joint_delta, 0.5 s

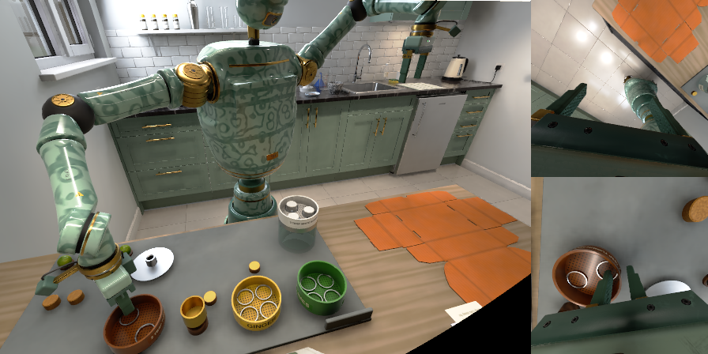R joints 61 88 -85 84 -107 69 57, 339 -602 864, 1 0 -100, -99 -16 -1, 26. L joints -9 135 18 96 164 -101 49, 424 392 1232, 0 0 -100, 0 -100 0, 110. Torso joints 359. Base. Camera 781 -557 1366, -66 55 -51, 64 77 -2

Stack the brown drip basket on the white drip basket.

R498498499498501496501474 B500500500
